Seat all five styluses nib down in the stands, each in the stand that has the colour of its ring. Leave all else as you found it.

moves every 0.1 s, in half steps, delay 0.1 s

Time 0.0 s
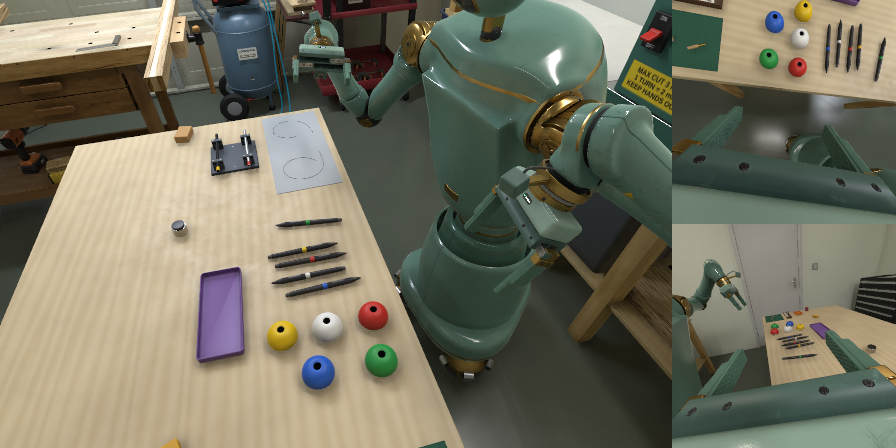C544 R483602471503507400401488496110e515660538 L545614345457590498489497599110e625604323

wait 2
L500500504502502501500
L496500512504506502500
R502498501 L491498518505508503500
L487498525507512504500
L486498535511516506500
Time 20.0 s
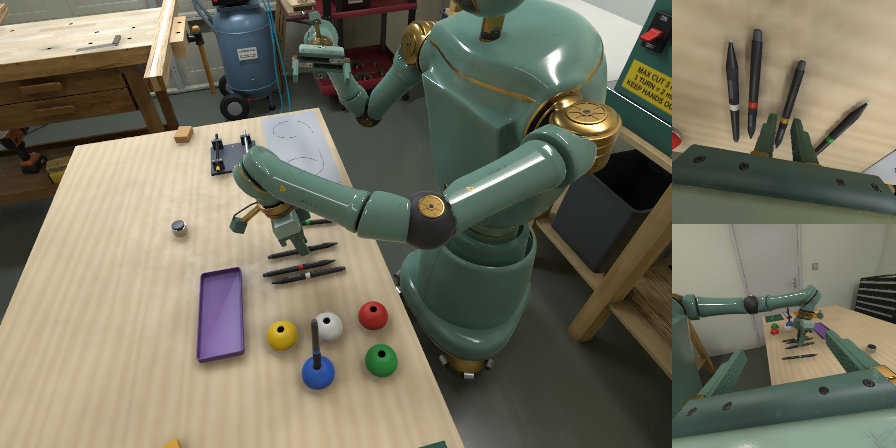C544 R483601471503507400401488496110e515660538 L472656390525597506478500598021e526609361

hold
L500502500
L500500500500500500479
hold
hold
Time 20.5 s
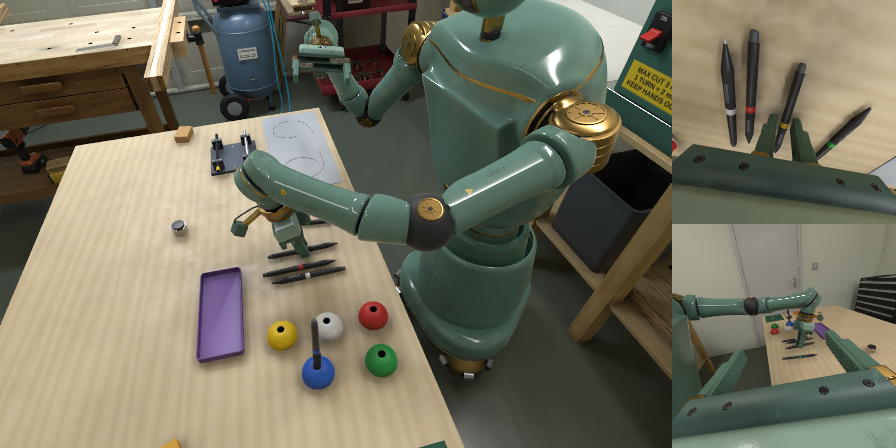C544 R483602471503507400401488496110e515660538 L472658390525597506478499598011e526610361

hold
L503496499
L503484499
L502468501
L501454503
L502450501
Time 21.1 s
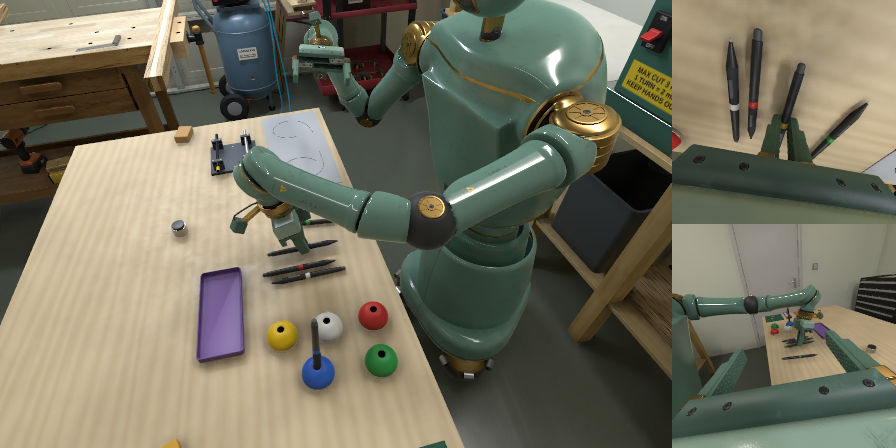C544 R483601471503507400401488496110e515660538 L473653390525597506478499598011e526606360

L501466498
L500488500
hold
hold
L500484491498500508500
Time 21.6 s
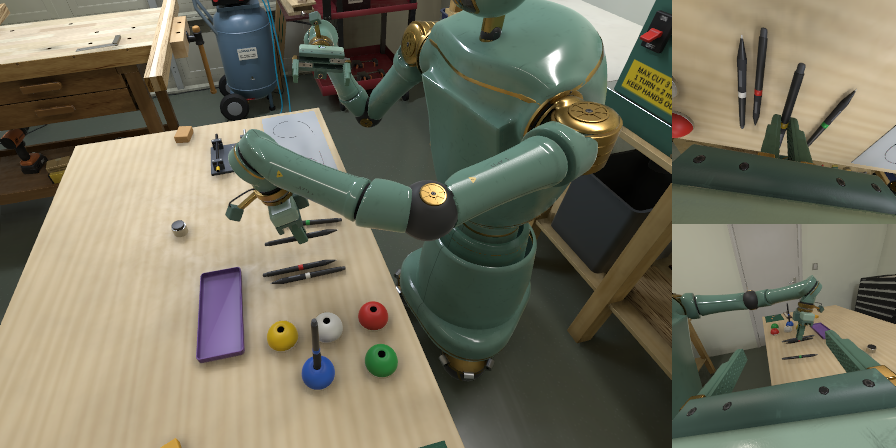C544 R483602471503507400401488496110e515660538 L472648390525597506478500598011e526603360

L499468481496500516500
L495460463494498524500e523500460
L493460449490498531500
L493462440489498535500
L492466437489498537500
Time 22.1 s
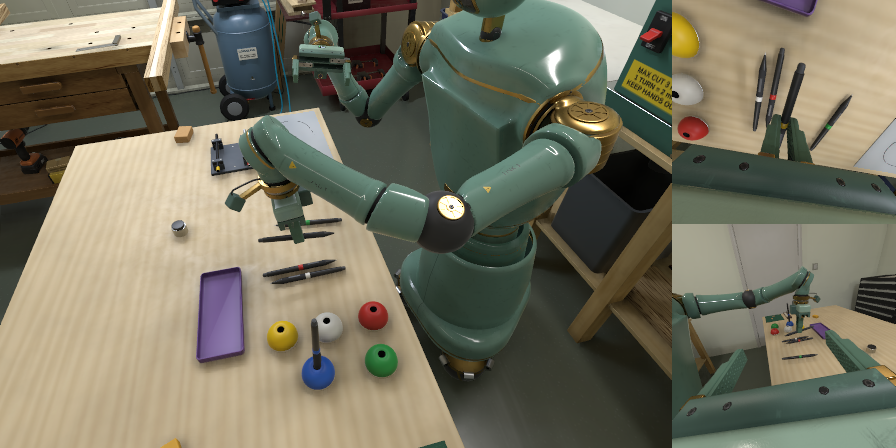C544 R483602471503507400401488496110e515660538 L471639381504600500477501597011e533603349

L491468439489498537500
L492470437489498537500
L492472437489498535500
L493474440489498535500
L493476444489498537500
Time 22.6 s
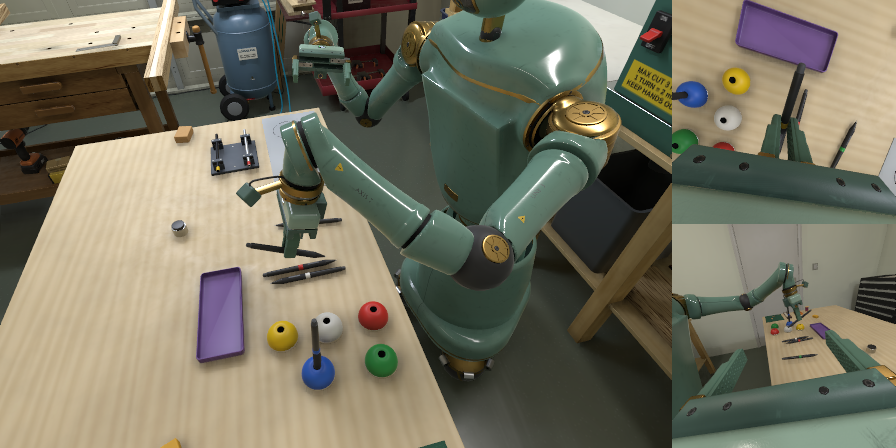C544 R483601471503507400401488496110e515660538 L469632365473596492475502597011e542608339

L495478450489498537500
L496484457488498536500
L497490462488498536500e543550487
L497492467489498537500
L496494469489498537500
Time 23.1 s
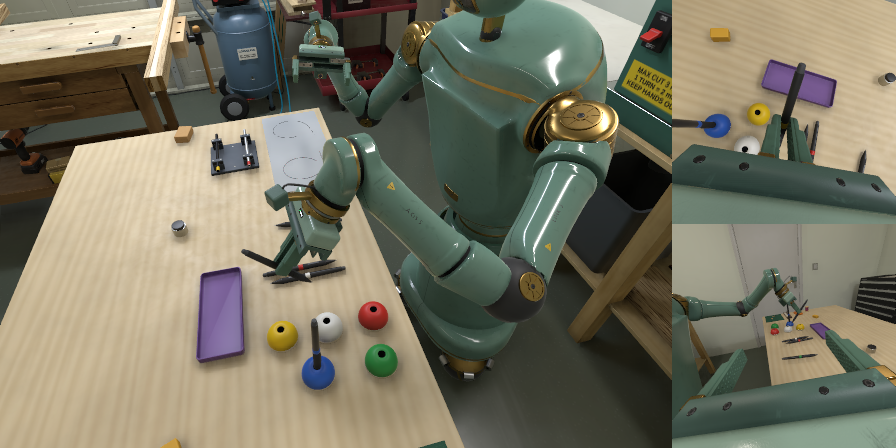C544 R483601471503507400401488496110e515660538 L467626351440578481473502596011e556622333

L496496473489498537500
L496496473489498537500
L496496473489498537500
L498500474488498536500
L498504474489498537500
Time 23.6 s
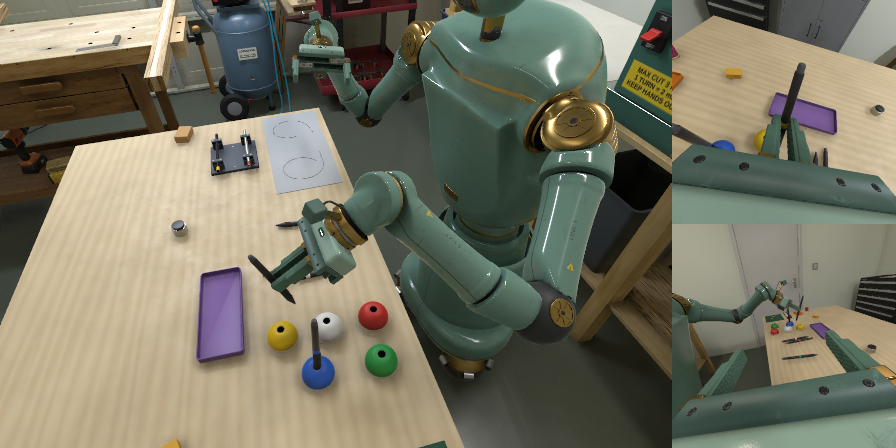C544 R483601471503507400401488496110e515660538 L465626344418550474470501596011e570632330

L499508477490498536500
L499512484492500528500
L500514491495500518500
L500510496497500510500
hold
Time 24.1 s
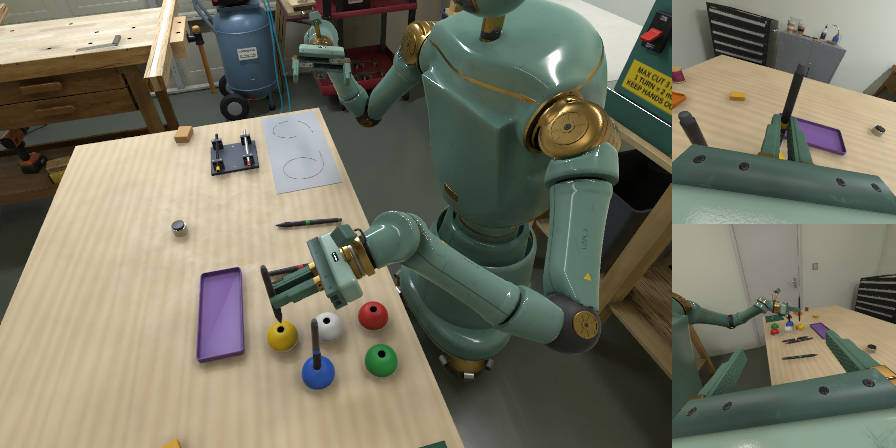C544 R483601471503507400401488496110e515660538 L465628339408527471470500595011e579638331

hold
L502500501
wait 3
L500502500
L500506500
L502510501
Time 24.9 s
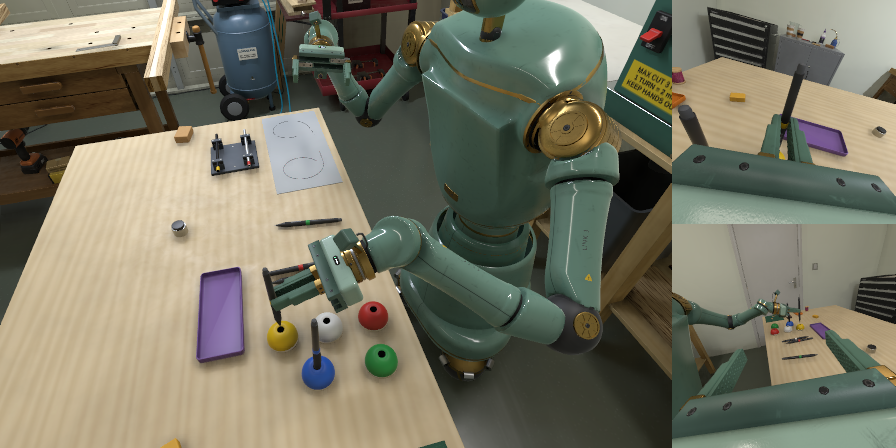C544 R483601471503507400401488496110e515660538 L465629339408526471470500595011e580638331

L502510501
L502510501
L500510500499500502500
L500510500
L502510501
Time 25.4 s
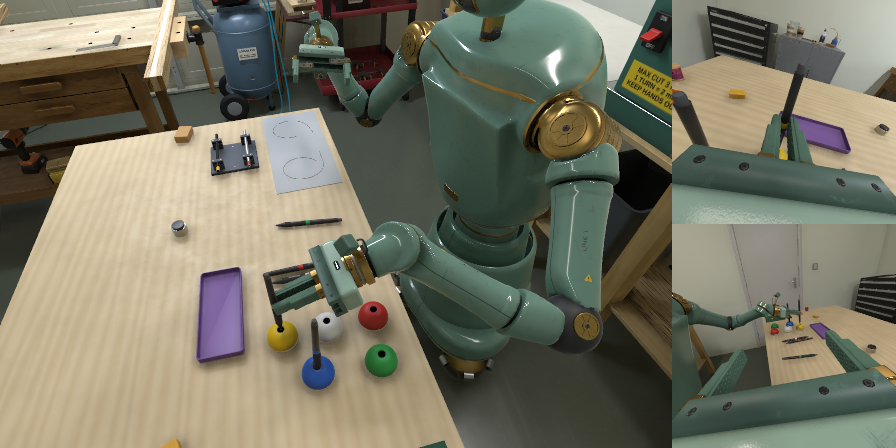C544 R483601471503507400401488496110e515660538 L465632339408525471470500595011e581640332

L502510501
L501510503
L500510500
L500510500
L502510501
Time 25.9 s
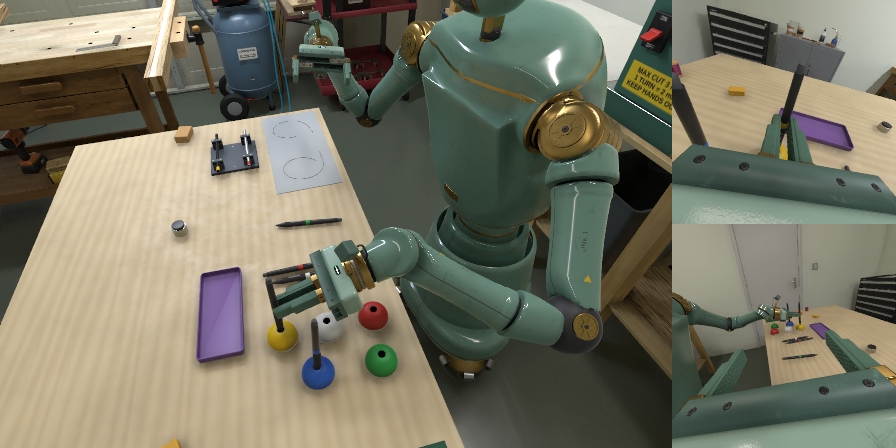C544 R483601471503507400401488496110e515660538 L465635339408525471470500595011e581641333

L502510501
L500510500
L500510500
L502508501
L500498500
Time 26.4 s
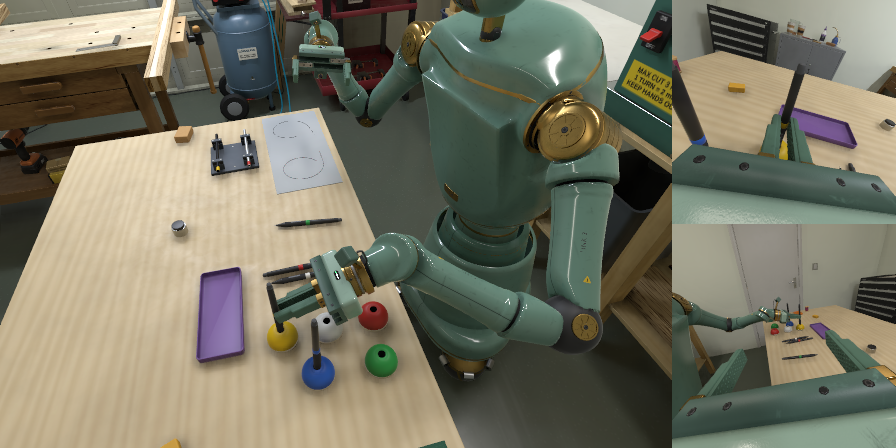C544 R483601471503507400401488496110e515660538 L465638339408525471470500595011e582642333

L500498500
hold
hold
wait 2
L502500501500500500517
hold
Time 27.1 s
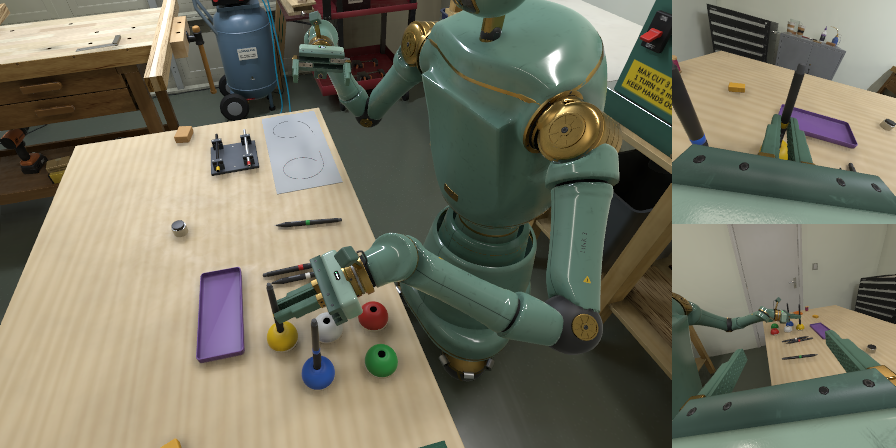C544 R483601471503507400401488496110e515660538 L465638339408525470470500595011e582642333

hold
hold
hold
L512494507501500498500
L530490516501500494500
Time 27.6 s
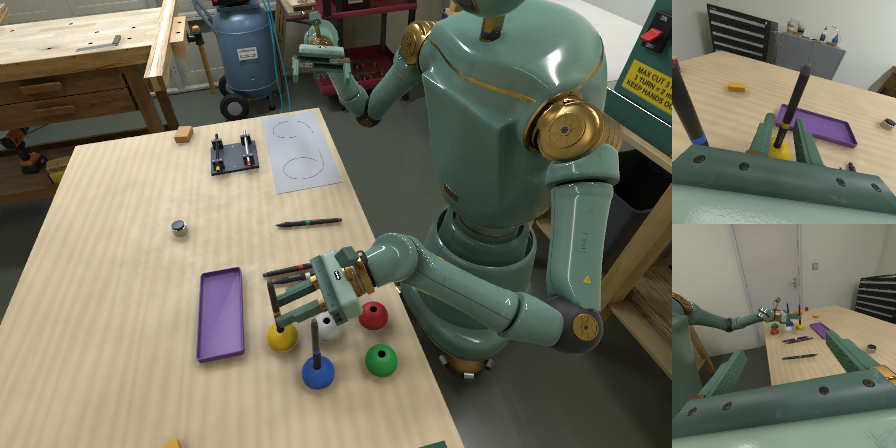C544 R483601471503507400401488496110e515660538 L465638339408526470470500595028e583642333

L544494532503502486500
L550502551506502476500
L544510562510504469500
L534512561511504467488
L523512560511504465500
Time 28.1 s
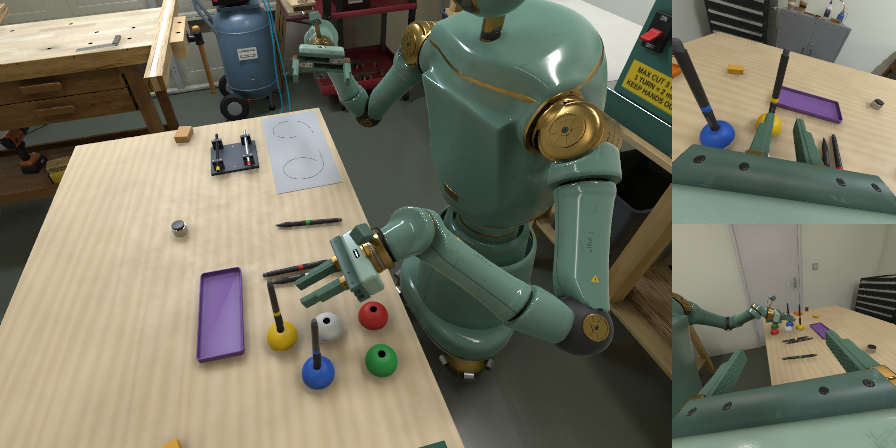C544 R483601471503507400401488496110e515660538 L476638349413541474471501596028e583640331

L517510561510504464500
L517506563510504464500
L521504563509504466500
L527510564509504466500
L533518562511504467500
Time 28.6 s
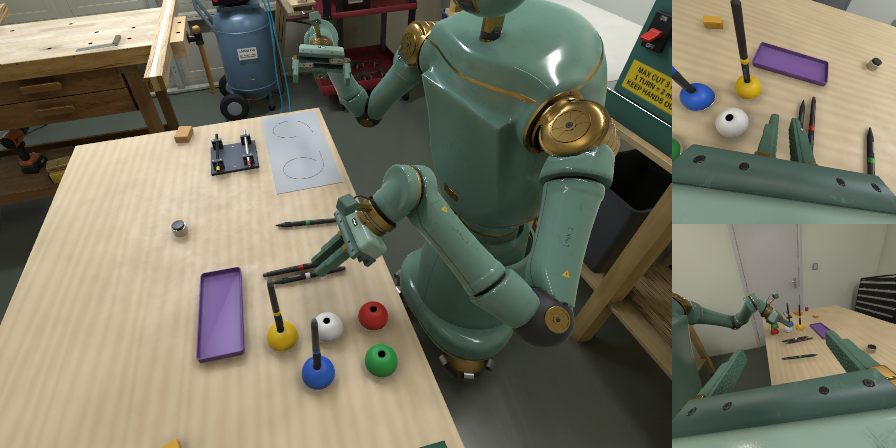C544 R483601471503507400401488496110e515660538 L482641367431570482476501597016e566637335

L528520546509504475500e469492511
L516520525503502486500
L506516510502500492500
hold
hold
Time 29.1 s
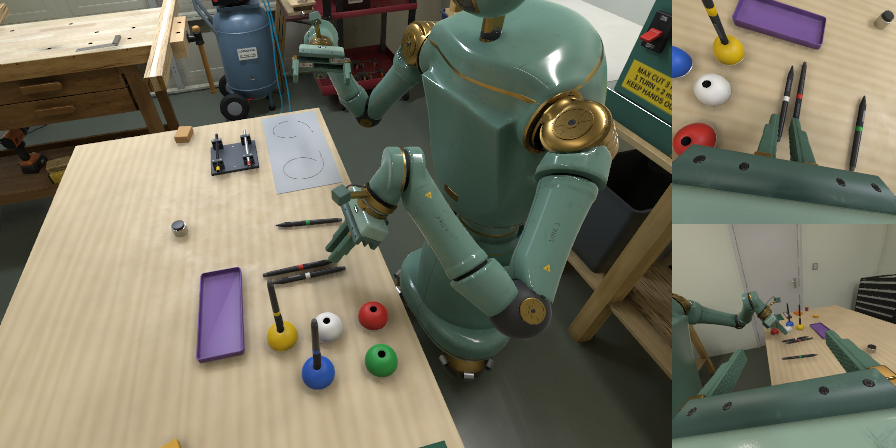C544 R483601471503507400401488496110e515660538 L487645375443581486478501597016e562636337

L502500501
hold
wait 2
L503516499
L502534501502502501500
L500542500
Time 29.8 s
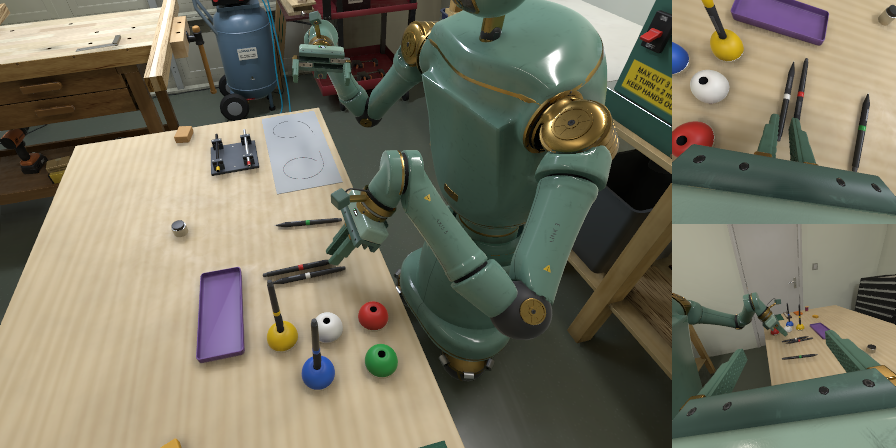C544 R483601471503507400401488496110e515660538 L487649376443581487478500598016e564639338

L500538500
L502528501
L502518501
L500512500
L500506500
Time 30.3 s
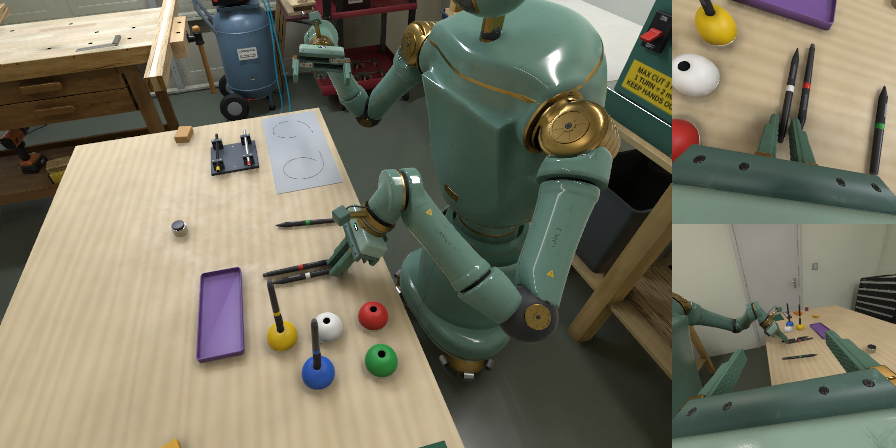C544 R483601471503507400401488496110e515660538 L487656376443581488479499598016e567642339

hold
L502500501500500500484
hold
hold
hold
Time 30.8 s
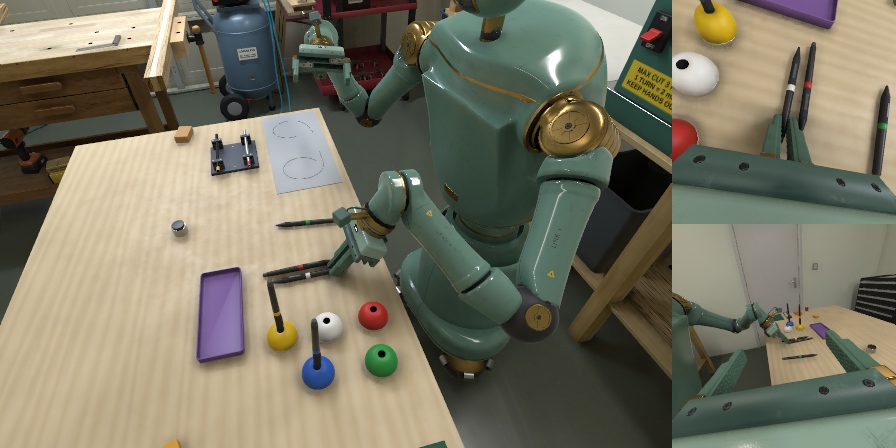C544 R483601471503507400401488496110e515660538 L487657375443581488478500598009e568643339

L500498500
L500484500
L500468500
L502454501e480482496
L502450501
L502468501
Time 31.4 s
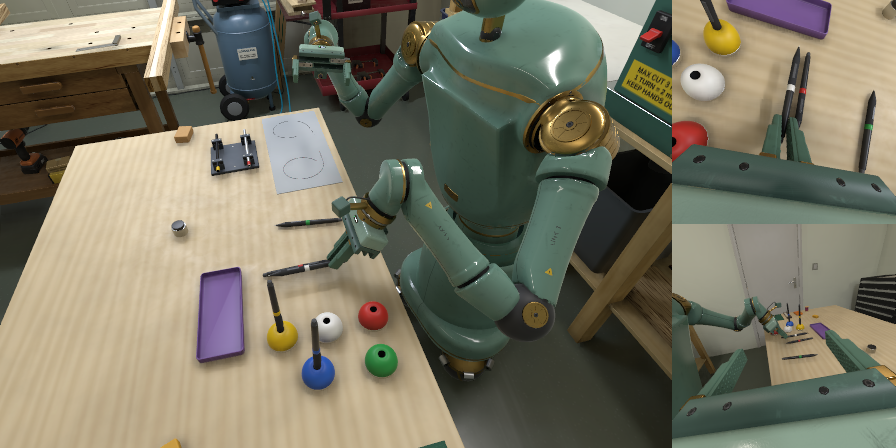C544 R483601471503507400401488496110e515660538 L487650376443581488479499598009e565640338

hold
L500498500
hold
L500496500
L500490500505494503500
L500484500512486502500
